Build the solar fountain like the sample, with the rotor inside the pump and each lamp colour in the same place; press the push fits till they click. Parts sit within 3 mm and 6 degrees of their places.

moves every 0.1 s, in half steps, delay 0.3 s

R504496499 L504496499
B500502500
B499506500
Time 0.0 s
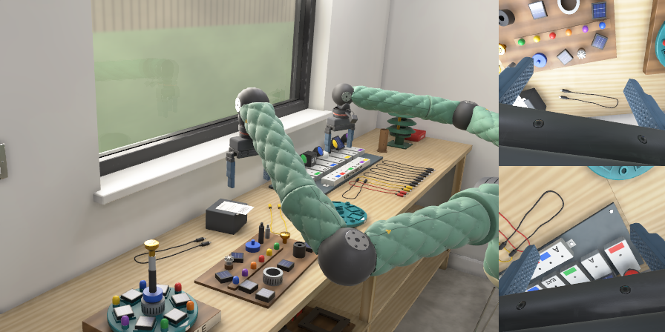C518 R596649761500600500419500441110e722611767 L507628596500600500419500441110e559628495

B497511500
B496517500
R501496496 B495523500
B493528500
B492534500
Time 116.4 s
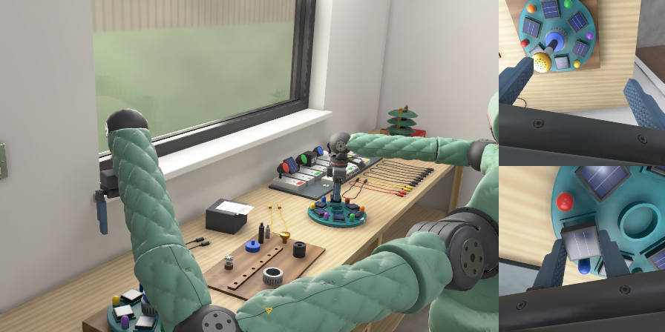C518 R593690735500600500493500400039e716632701 L442628520500600500419500441110e494627419

R502512499
R502510499
hold
hold
R502500499500500500510
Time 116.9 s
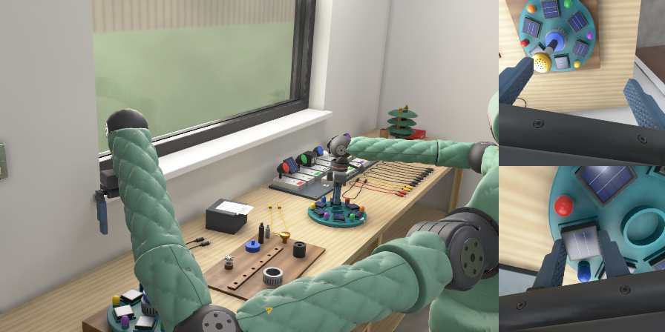C518 R593694734499600500494500400039e716634701 L442628520500600500419500441110e495627419

hold
hold
hold
R502492499
R500472492
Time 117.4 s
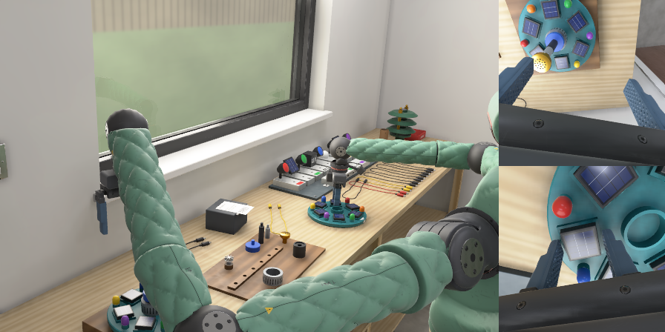C518 R593696734499600500494500400049e716635701 L442628520500600500419500441110e495627419

R495450480
R480440451
R467448421500500500503
R460458400e464484503
R461470398
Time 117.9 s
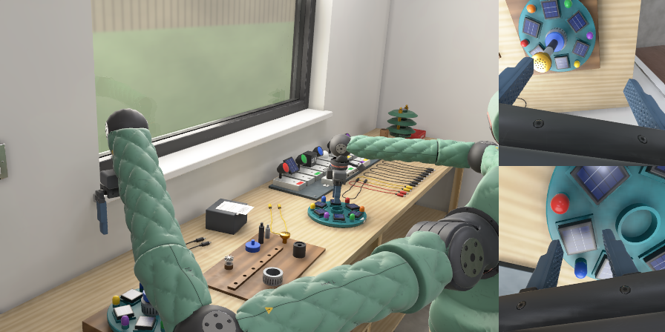C518 R593692733499600500494500400049e716633701 L442628520500600500419500441110e495627419

R459480396
R456484393
R458488394
R456490393e440502499
R457494391e436500498
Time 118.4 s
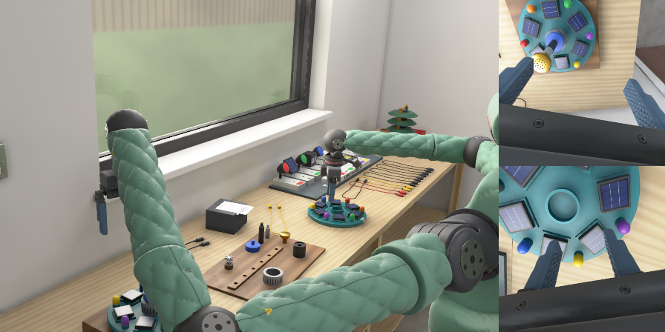C518 R582681709499600501494501400052e709629701 L442628520500600500419500441110e494627419

R457496391e433498497
R459502392
R457498397
R458500394
R459504392
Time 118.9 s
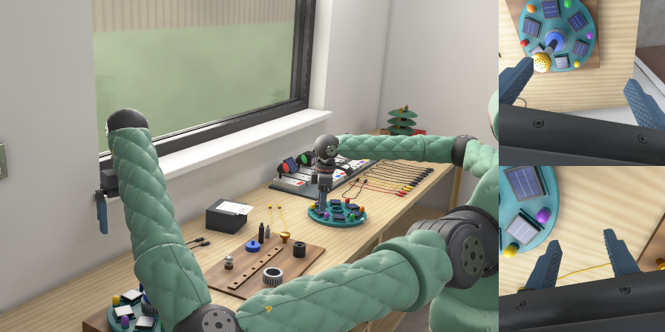C518 R571680682499600501494501400052e696629701 L442628520500600500419500441110e495627419

R458504394e413506483
R457508396e412504481
R457512396
R459516398498500499500
R468516419
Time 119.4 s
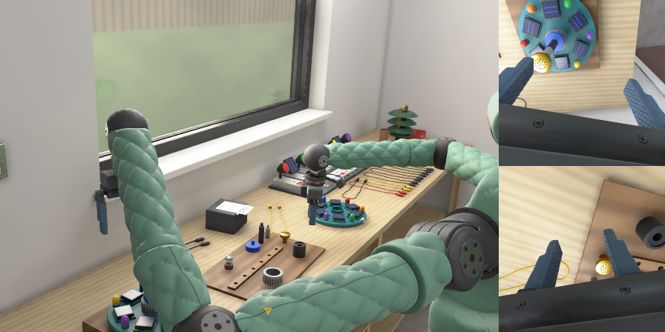C518 R559681655499600501494500400052e678630699 L442628520500600500419500441110e494627419

R480518445
R493512473
hold
hold
R502496499
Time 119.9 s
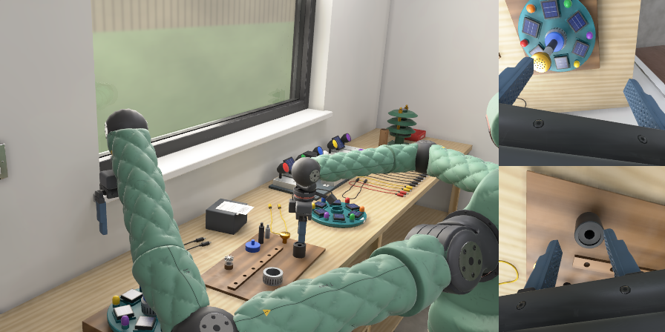C518 R549686633500600500494500400052e660633694 L442628520500600500419500441110e494627420

hold
hold
hold
hold
hold
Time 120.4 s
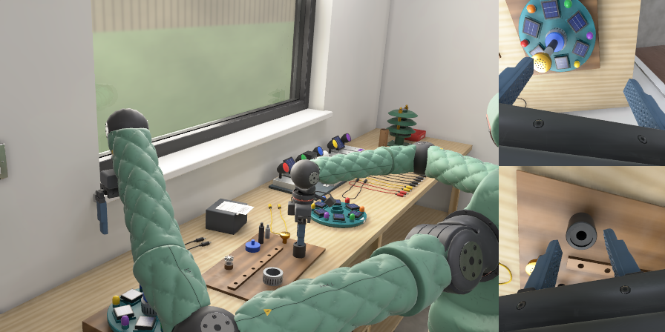C518 R549687631500600500494500400052e659634693 L442628520500600500419500441110e494627419

R502510499
R502522501
R502532501
R504530501
R504524499
R502514499
hold
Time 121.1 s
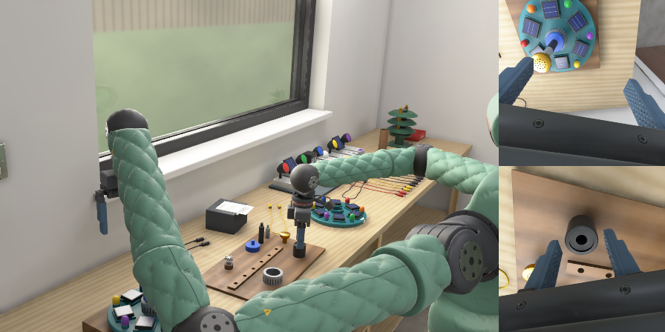C518 R549691631500600500494500400052e659636693 L442628520500600500419500441110e494627419

R502500499
R502498499500500500483
hold
R502496501
hold
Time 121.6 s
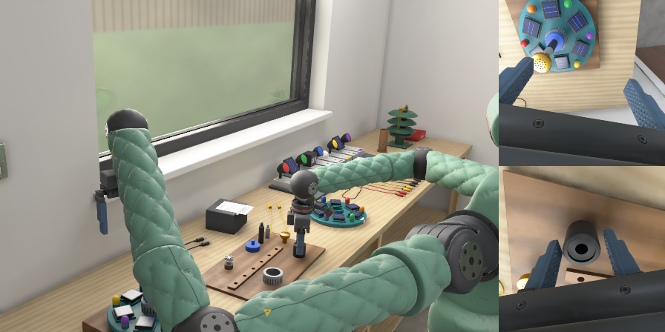C518 R549695631500600500494500400052e659639693 L442628520500600500419500441110e494627419

R504492501
R508474510502500501494
R514454524
R528444549500500500500
R540444575e553472518
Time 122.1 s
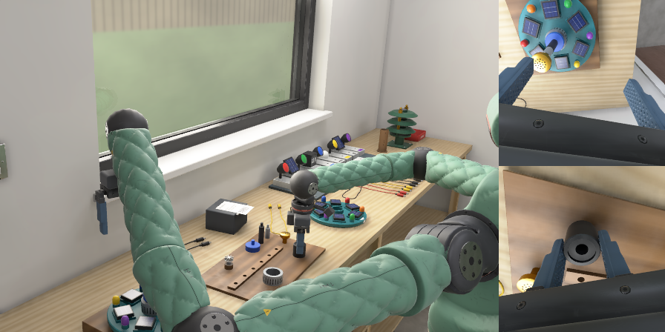C518 R549695631500600500494500400040e659639693 L442628520500600500419500441110e494627420

R548452591e565476519
R551462596e568480518
R551474594e570488517
R550478598e571490515
R552480601
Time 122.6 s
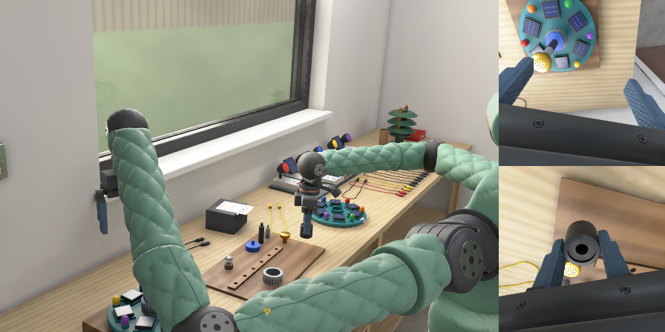C518 R556683646500600500494500400040e672632697 L442627520500600500419500441110e494627419

R553486597
R552486601
R552492599
R554496601e557498503
R552500599e551496501
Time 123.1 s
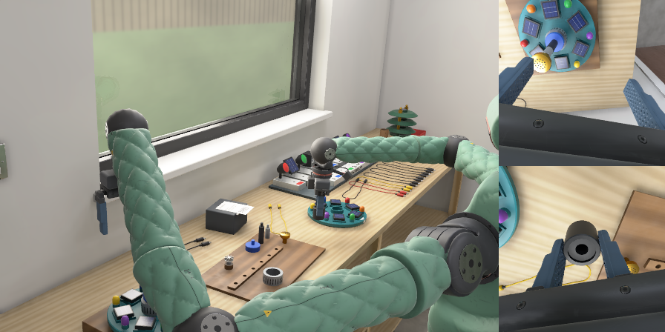C518 R567678668500600500494500400040e692629701 L442628520500600500419500441110e494628420

R552504599
R551512596
R550520598
R548528591
R536536566e523512498
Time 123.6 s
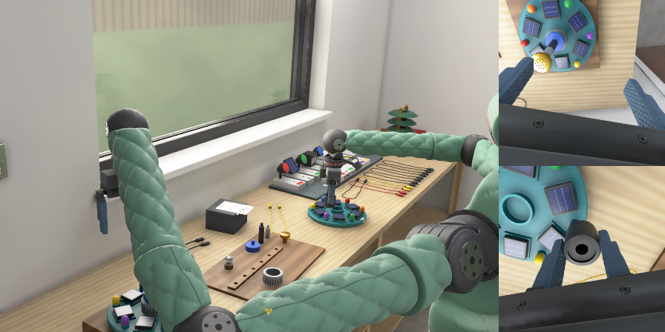C518 R582678696500600500494500400040e708629702 L442628520500600500419500441110e494628419

R523534539e511510499
R510522515e498512499
hold
hold
hold
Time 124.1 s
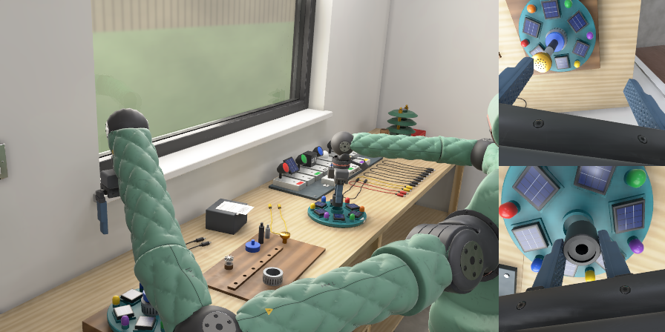C518 R591686716500600500494500400040e717631701 L442628520500600500419500441110e494628419

hold
R502502501
R502506501498500499500
R502508499
R502508499
